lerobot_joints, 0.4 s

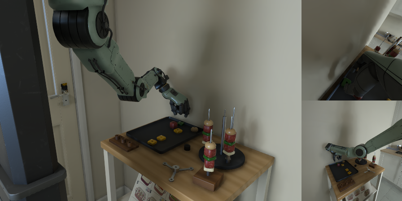R joints -30 45 48 -39 -92 110, 752 221 73, 24 5 -97, 21 -98 0, 27, tips 20 24 149, 20 89 150, 8 53 89, -14 48 80. Torso joints 732. Base. Camera -253 -614 584, 65 69 -32, 73 -69 -1
{"j1.pos": -29.6, "j2.pos": 45.3, "j3.pos": 48.1, "j4.pos": -39.2, "j5.pos": -92.3, "j6.pos": 110.4, "grip.pos": 24, "thumb_x.pos": 19.8, "thumb_y.pos": 24.2, "thumb_z.pos": 148.8, "index_x.pos": 20.0, "index_y.pos": 88.6, "index_z.pos": 149.9, "middle_x.pos": 8.2, "middle_y.pos": 52.7, "middle_z.pos": 89.2, "ring_x.pos": -13.6, "ring_y.pos": 48.5, "ring_z.pos": 79.8, "t1.pos": 732.1, "forward.pos": 0.0, "left.pos": 0.0, "turn_left.pos": 0.0}

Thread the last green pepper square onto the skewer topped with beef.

{"j1.pos": -29.6, "j2.pos": 45.1, "j3.pos": 49.8, "j4.pos": -39.3, "j5.pos": -93.4, "j6.pos": 109.5, "grip.pos": 24, "thumb_x.pos": 19.7, "thumb_y.pos": 24.4, "thumb_z.pos": 148.8, "index_x.pos": 19.6, "index_y.pos": 88.8, "index_z.pos": 149.8, "middle_x.pos": 8.2, "middle_y.pos": 52.5, "middle_z.pos": 88.9, "ring_x.pos": -13.6, "ring_y.pos": 48.4, "ring_z.pos": 79.6, "t1.pos": 712.6, "forward.pos": 0.1, "left.pos": 0.0, "turn_left.pos": 0.0}
